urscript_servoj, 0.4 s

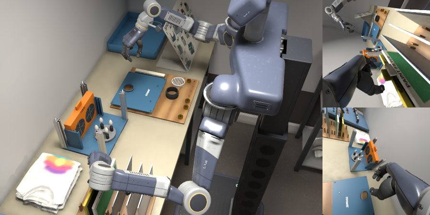R joints 46 64 -55 91 72 -87 -17, 533 -183 1083, 0 0 -100, 66 75 0, 27, tips 15 25 125, 24 67 125, 6 68 125, -10 40 66, -22 39 60. L joints 78 52 -54 81 88 -92 -110, 478 403 1012, 55 1 -84, -1 100 0, 38, tips 15 -11 125, 16 -84 126, 6 -43 74, -10 -40 66, -21 -39 60. Torso joints 647. Base. Camera 54 992 2055, 20 -67 -72, -96 -28 0
servoj([0.7961, 1.1136, -0.9535, 1.5847, 1.2489, -1.5103, -0.3044]) # right
rq_move(183) # right
set_thumb([0.015, 0.025, 0.125]) # right
set_index([0.024, 0.067, 0.125]) # right
set_middle([0.006, 0.068, 0.125]) # right
set_ring([-0.010, 0.040, 0.066]) # right
set_little([-0.022, 0.039, 0.060]) # right
servoj([1.3669, 0.9004, -0.9402, 1.4189, 1.5372, -1.6078, -1.9281]) # left
rq_move(155) # left
set_thumb([0.015, -0.011, 0.125]) # left
set_index([0.016, -0.084, 0.126]) # left
set_middle([0.006, -0.043, 0.074]) # left
set_ring([-0.010, -0.040, 0.066]) # left
set_little([-0.021, -0.039, 0.060]) # left
set_torso([0.647])
set_base([0.000, 0.000, 0.0000])

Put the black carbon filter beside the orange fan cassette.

set_little([-0.021, 0.039, 0.060]) # right
servoj([1.3688, 0.8844, -0.9469, 1.4162, 1.5252, -1.6001, -1.9413]) # left
rq_move(154) # left
set_middle([0.006, -0.044, 0.074]) # left
set_ring([-0.010, -0.041, 0.065]) # left
set_little([-0.021, -0.039, 0.059]) # left
set_base([0.000, 0.000, -0.0003])
